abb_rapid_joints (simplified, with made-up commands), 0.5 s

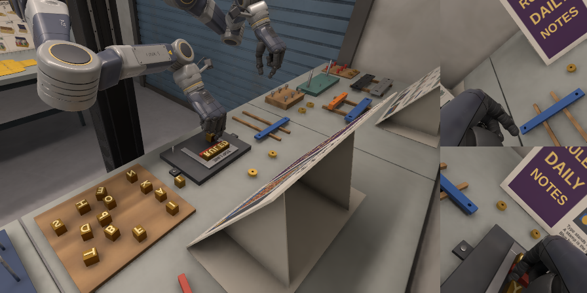R joints 11 72 -104 105 31 -85 97, 410 34 892, 0 0 -100, 100 9 0, 8, tips 15 30 123, 15 62 125, 6 45 62, -10 43 56, -22 42 51. L joints 78 61 -70 125 54 -92 31, 414 282 1022, -3 1 -100, -100 2 3, 9, tips 15 -29 124, 15 -64 125, 6 -43 74, -10 -40 66, -21 -39 60. Torso joints 604. Base. Camera 826 -433 1305, -51 63 -59, 75 66 5
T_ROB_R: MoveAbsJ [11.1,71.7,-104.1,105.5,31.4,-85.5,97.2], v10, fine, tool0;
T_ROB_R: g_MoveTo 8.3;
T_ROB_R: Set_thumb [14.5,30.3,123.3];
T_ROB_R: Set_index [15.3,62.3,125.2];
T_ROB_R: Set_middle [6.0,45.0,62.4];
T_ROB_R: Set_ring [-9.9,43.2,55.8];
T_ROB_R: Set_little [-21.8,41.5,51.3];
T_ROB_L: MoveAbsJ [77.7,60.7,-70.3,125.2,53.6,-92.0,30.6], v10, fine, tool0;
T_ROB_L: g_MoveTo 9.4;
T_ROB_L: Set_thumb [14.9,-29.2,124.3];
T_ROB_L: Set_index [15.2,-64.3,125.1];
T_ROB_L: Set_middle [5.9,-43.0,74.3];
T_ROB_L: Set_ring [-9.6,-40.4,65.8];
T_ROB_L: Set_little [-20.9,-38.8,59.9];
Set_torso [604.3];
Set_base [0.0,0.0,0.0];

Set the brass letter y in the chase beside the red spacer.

T_ROB_R: MoveAbsJ [10.4,70.8,-104.5,104.2,30.5,-84.9,97.4], v20, fine, tool0;
T_ROB_R: g_MoveTo 0.0;
T_ROB_R: Set_thumb [16.2,43.3,119.4];
T_ROB_R: Set_index [17.1,49.7,121.3];
T_ROB_R: Set_middle [6.0,45.2,62.5];
T_ROB_R: Set_ring [-10.0,43.5,55.6];
T_ROB_R: Set_little [-21.4,41.5,51.3];
T_ROB_L: MoveAbsJ [77.7,60.7,-70.3,125.1,53.6,-91.9,30.5], v10, fine, tool0;
T_ROB_L: g_MoveTo 9.5;
T_ROB_L: Set_thumb [14.8,-28.3,124.5];
T_ROB_L: Set_index [15.0,-64.1,125.0];
T_ROB_L: Set_middle [5.7,-43.1,74.6];
T_ROB_L: Set_ring [-9.7,-40.5,65.1];
T_ROB_L: Set_little [-20.6,-38.7,59.9];
Set_base [0.1,0.1,0.0];
